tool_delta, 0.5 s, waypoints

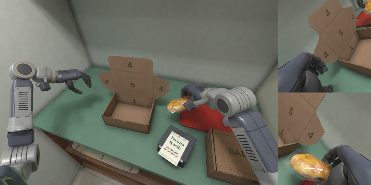R 183 438 386, -7 96 25, -18 -26 95, 47, tips 16 15 124, 21 76 125, 4 77 126, -13 72 121, -28 73 110. L -296 410 475, 19 97 16, -74 25 -63, 36, tips 15 -21 124, 21 -72 126, 4 -72 126, -13 -73 121, -27 -75 109. Base. Camera 1411, -4 69 72, 100 6 0

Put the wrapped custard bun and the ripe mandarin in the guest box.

R619516507495516449485t499508499i500498499m500497500r500499500l500500500 L500500500500500500501t500500500i500500500m500500500r500501500l500501500
